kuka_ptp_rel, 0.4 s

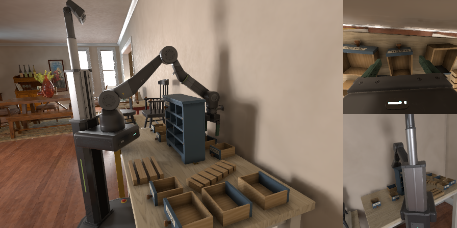R joints -33 63 65 -1 54 -15, 606 276 872, -2 -3 -100, 75 -66 0, 106. Torso joints 536. Base. Camera 798 -883 1252, -36 91 -21, 93 36 -4

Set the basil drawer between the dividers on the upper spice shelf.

PTP_REL {A1 0.06, A2 1.10, A3 -0.04, A4 0.29, A5 -1.05, A6 -0.23}
